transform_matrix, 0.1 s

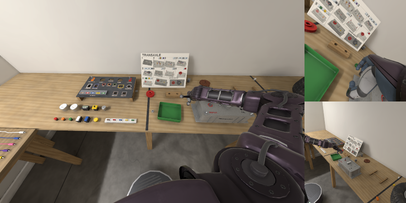R 470 -419 123, 0 0 -100, 84 -54 0, 21, tips 13 16 91, 14 62 92, 5 37 63, -8 34 56, -18 33 50. Base. Head -20 50. Camera 123 -30 671, 60 -22 -77, -34 -94 0
matrix: 0.542 0.841 -0.003 0.470 0.841 -0.542 -0.003 -0.419 -0.004 -0.001 -1.000 0.123; gripper: 0.021; thumb: 0.013 0.016 0.091; index: 0.014 0.062 0.092; middle: 0.005 0.037 0.063; ring: -0.008 0.034 0.056; little: -0.018 0.033 0.050
base: 0.000 0.000 0.000
head: -0.349 0.873

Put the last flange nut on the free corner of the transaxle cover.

matrix: 0.459 0.889 -0.003 0.488 0.889 -0.459 -0.002 -0.370 -0.003 -0.002 -1.000 0.111; thumb: 0.013 0.017 0.091; middle: 0.006 0.037 0.063
